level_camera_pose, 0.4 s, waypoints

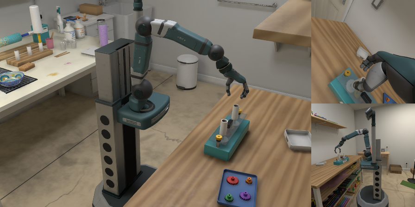R 392 720 1407, 0 100 1, 95 0 -31, 46, tips 15 16 124, 23 77 125, 6 77 125. Base. Camera 925, 0 48 88, 100 0 0
R598680602500600501595500469046t500500500i500500500m500500500 B500500500

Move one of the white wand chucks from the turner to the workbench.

R598680592500600500593500463046
